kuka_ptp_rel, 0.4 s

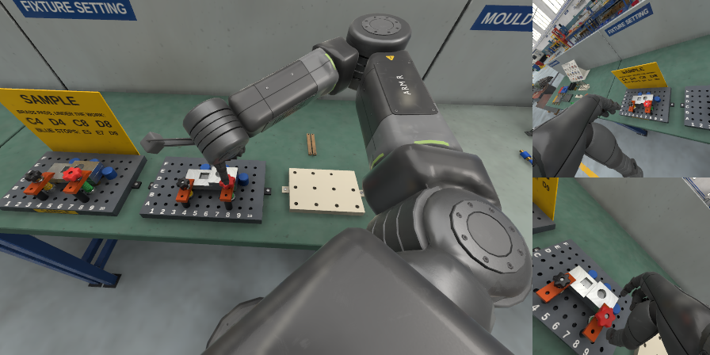R joints 102 44 -101 134 62 -101 119, 382 -179 155, 0 0 -100, 86 -51 0, 40, tips 14 10 124, 16 86 125, 6 45 69, -10 41 60, -22 40 54. L joints 120 42 -73 103 87 -103 61, 429 165 429, 0 0 -100, -100 0 0, 96, tips 15 12 123, 21 -106 124, 4 -106 125, -13 -107 122, -28 -104 102. Torso joints 341. Base. Head -38 51. Camera 57 -47 547, 48 -39 -79, -62 -79 1

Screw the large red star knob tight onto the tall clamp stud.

R: PTP_REL {A1 4.49, A2 5.77, A3 0.93, A4 -8.16, A5 2.17, A6 4.41, A7 -13.95}
R: GRIP(42.0)
R: SET_index({index_x -1.0, index_y -0.8, index_z 0.2})
R: SET_middle({middle_x 0.0, middle_y -0.1, middle_z 2.3})
R: SET_ring({ring_x 0.0, ring_y 1.1, ring_z 3.5})
R: SET_little({little_x -0.4, little_y 0.2, little_z 3.1})
